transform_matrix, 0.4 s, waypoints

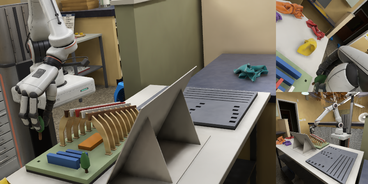R 485 -342 151, -11 -13 -99, 18 -98 11, 19, tips 22 46 177, 33 86 178, 9 86 178, -15 61 79, -31 59 72. Base. Camera 1469 -928 575, -64 71 -31, 76 64 -10
matrix: 0.978 0.179 -0.107 0.485 0.165 -0.978 -0.131 -0.342 -0.128 0.110 -0.986 0.151; gripper: 0.019; thumb: 0.022 0.046 0.177; index: 0.033 0.086 0.178; middle: 0.009 0.086 0.178; ring: -0.015 0.061 0.079; little: -0.031 0.059 0.072
base: 0.000 0.000 0.000

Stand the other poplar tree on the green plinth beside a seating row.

matrix: 0.978 0.180 -0.105 0.495 0.162 -0.974 -0.161 -0.372 -0.131 0.141 -0.981 0.096; gripper: 0.005; thumb: 0.022 0.060 0.173; index: 0.032 0.081 0.176; middle: 0.009 0.078 0.175
